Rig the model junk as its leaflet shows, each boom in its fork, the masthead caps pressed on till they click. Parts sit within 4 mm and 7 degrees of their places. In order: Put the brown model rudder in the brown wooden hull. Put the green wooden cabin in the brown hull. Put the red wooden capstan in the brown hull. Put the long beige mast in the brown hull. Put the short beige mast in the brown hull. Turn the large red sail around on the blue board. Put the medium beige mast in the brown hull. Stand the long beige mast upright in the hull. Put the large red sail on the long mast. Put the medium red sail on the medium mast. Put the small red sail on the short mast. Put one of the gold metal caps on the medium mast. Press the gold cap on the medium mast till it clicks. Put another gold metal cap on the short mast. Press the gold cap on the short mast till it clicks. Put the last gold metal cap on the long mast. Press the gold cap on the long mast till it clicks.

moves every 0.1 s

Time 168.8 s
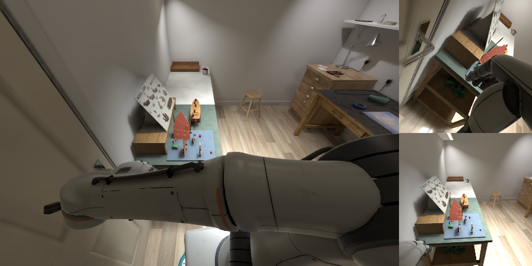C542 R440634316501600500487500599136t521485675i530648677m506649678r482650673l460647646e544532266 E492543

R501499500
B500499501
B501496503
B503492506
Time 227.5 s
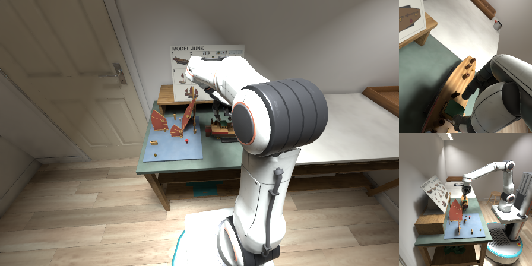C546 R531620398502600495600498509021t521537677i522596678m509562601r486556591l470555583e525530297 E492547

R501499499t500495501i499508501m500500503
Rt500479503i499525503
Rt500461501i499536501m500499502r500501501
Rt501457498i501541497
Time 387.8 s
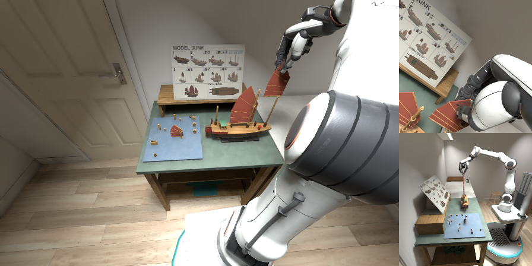C546 R582559404498599510491490599000t521556676i533574677m508573677r486561580l471555576e539527282 E492547

hold
R500499499
hold
R500501499
R501504498501500500500
R501507498
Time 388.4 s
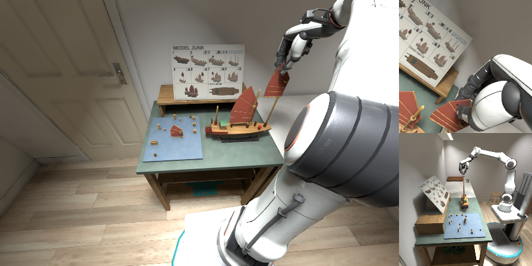C546 R583560404498599511491489599000t521556676i533574677m508573677r486561580l471555576e538527281 E492547

R500507498
R500505499
hold
hold
hold
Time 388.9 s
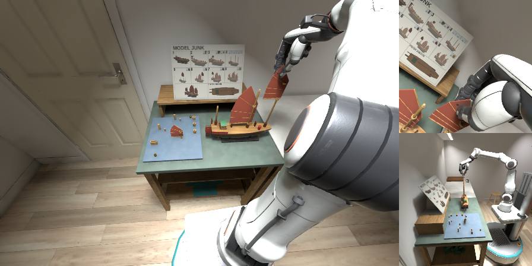C546 R583562404498599511491489599000t521556676i533574677m508573677r486561580l471555576e538527280 E492547

R499501499
R499502500
R500503500
R500503499
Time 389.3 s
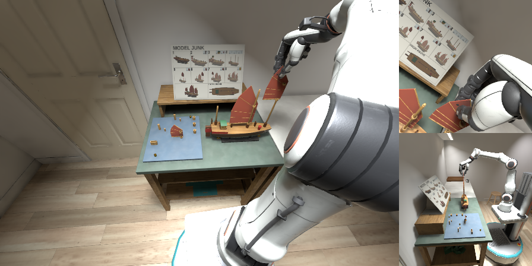C546 R583563404498599511491489599000t521556676i533574677m508573677r486561580l471555576e538527280 E492547

hold
hold
hold
R500509500
R500518500
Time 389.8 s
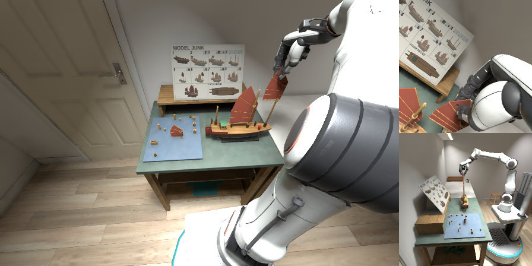C546 R583565404498599511491489599000t521556676i533574677m508573677r486561580l471555576e537527280 E492547

R500525500
R500526499
R500523499
R500518499
